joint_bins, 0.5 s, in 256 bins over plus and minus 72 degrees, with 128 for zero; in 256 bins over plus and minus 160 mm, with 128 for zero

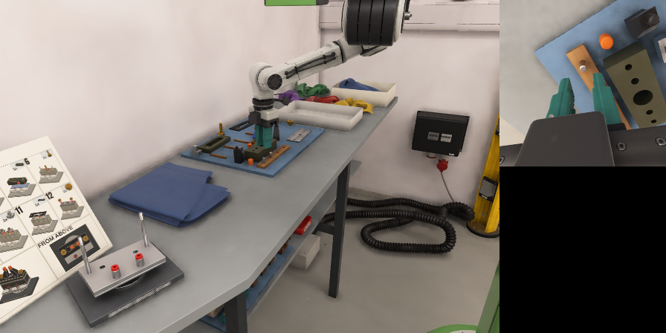R joints 82 81 -117 126 66 -74 -22, 689 -183 946, 0 0 -100, 95 -33 0, 25. Torso joints 551. Base. Camera 139 822 1397, 47 -77 -42, -86 -51 -3

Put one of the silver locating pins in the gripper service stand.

126 120 120 118 119 133 126 67 128 128 128 128
